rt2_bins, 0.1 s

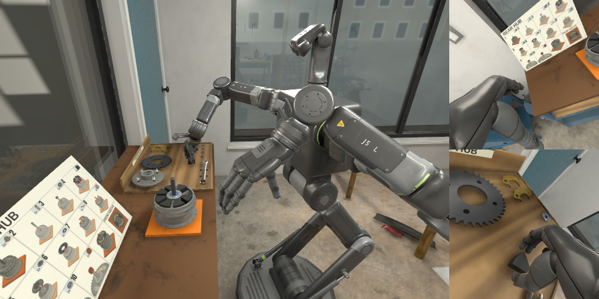R 422 -365 35, 0 0 -100, 21 -98 0, 44, tips 15 17 124, 23 76 125, 6 77 125, -10 40 66, -22 39 60. L 358 363 302, 0 0 -100, -100 0 0, 96, tips 15 12 123, 21 -106 124, 4 -106 125, -13 -107 122, -28 -104 102. Base. Camera 511 765 617, -21 -88 -43, -97 23 0

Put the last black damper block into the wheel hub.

0 127 128 128 128 128 128 136 128 128 128 128 128 128 128 128 128 128 128 128 128 128 128 128 128 128 128 128 128 0 128 128 128 128 128 128 128 128 128 128 128 128 128 128 128 128 128 128
